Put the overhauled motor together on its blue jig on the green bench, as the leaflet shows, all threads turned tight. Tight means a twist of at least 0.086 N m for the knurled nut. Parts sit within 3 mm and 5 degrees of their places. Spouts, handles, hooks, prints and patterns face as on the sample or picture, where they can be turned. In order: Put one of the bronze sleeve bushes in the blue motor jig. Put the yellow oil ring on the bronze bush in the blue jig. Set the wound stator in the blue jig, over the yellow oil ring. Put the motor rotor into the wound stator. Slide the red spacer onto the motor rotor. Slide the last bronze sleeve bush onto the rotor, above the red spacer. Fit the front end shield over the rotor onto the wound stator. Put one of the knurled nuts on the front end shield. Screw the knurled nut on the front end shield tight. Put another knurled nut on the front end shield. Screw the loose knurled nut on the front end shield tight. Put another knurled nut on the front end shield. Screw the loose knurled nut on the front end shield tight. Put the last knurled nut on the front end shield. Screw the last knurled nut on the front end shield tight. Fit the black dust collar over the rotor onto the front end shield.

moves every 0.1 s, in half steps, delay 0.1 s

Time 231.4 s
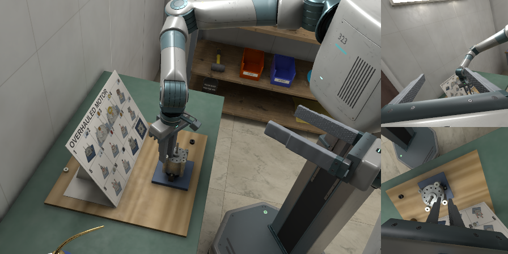C543 R508711438500600500450500413023e511624520 L556597368425507565565527571128e622675322

R502498502500350500500
R502498502502350500500
R500496502502350500500e491468489
R502498502502350498500
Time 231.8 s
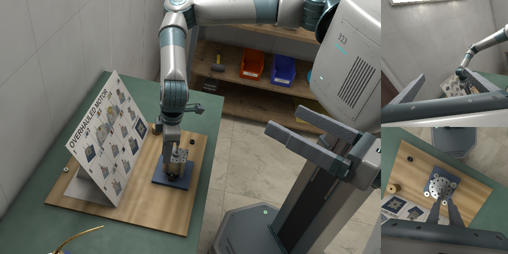C543 R508711438499600500535501406023e510619519 L556597369425507565565527571128e622675322

R502498502500360498500
R502500502500400498500
R500498502500446500500
hold
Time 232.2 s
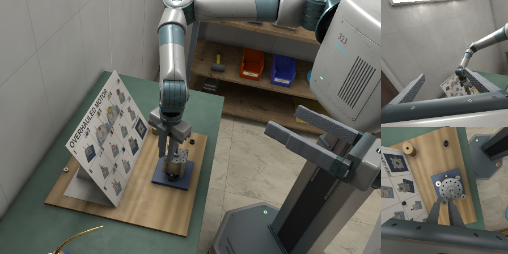C543 R507711438500600500584500446023e509616518 L556597368425507565565527571128e622675322

hold
hold
hold
R502498502500550500489
R502498502500598500500
